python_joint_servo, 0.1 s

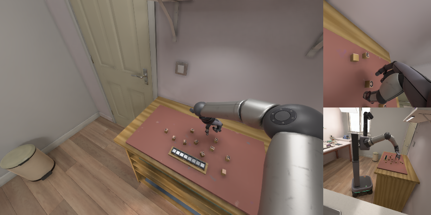R joints 126 27 26 87 -83 -76 113, 530 -284 930, -19 -7 -98, 27 -96 1, 31, tips 13 9 104, 13 69 105, 5 37 62, -8 34 55. Torso joints 760. Base. Head 0 40. Camera 136 -2 1442, 76 0 -64, 0 -100 0
arm.servo_j([2.194, 0.465, 0.447, 1.514, -1.444, -1.330, 1.968])
arm.gripper.move(0.031)
arm.move_thumb(0.013, 0.009, 0.104)
arm.move_index(0.013, 0.069, 0.105)
arm.move_middle(0.005, 0.037, 0.062)
arm.move_ring(-0.008, 0.034, 0.055)
torso.move(0.760)
base.move(0.000, 0.000, 0.000)
head.move(0.000, 0.699)

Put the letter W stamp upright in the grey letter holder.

arm.servo_j([2.077, 0.397, 0.455, 1.269, -1.355, -1.316, 2.336])
arm.move_index(0.013, 0.070, 0.105)
head.move(0.001, 0.700)
